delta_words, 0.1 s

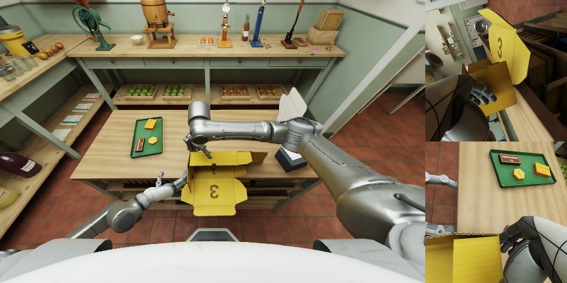R -53 555 354, 38 88 -29, -69 48 54, 81, tips 11 1 133, 25 99 135, 7 99 135, -11 99 131. L -187 609 276, 0 35 94, -100 0 0, 89, tips 11 -6 135, 24 -109 133, 6 -113 130, -11 -122 126. Base. Head 0 52. Camera 1476, 0 79 61, 100 0 0

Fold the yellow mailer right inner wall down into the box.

R right 1 down 6 away 1 tipaway 1 tipleft 1 close 16t505528500i500500500m500500500r500500500 L right 14 near 24 tipaway 0 close 10t498491500i500509504m500505503r500508505 B500500500 E500499
